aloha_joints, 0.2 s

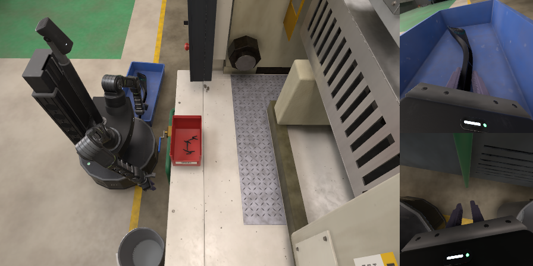R joints 60 19 14 137 116 -5 -10, 336 -383 389, 25 6 -97, 38 -92 4, 24. L joints 78 108 -4 64 18 -69 159, 91 608 38, -8 85 -52, 93 -13 -35, 32. Torso joints 179. Camera 627 -937 1937, 1 53 -85, 100 0 1
[1.364, 1.881, -0.078, 1.112, 0.310, -1.207, 2.784, 0.29, 1.040, 0.336, 0.246, 2.394, 2.030, -0.090, -0.172, 0.22, 0.179]

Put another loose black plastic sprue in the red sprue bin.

[1.366, 1.909, -0.078, 1.068, 0.313, -1.202, 2.776, 0.00, 1.040, 0.336, 0.246, 2.394, 2.029, -0.089, -0.172, 0.22, 0.179]
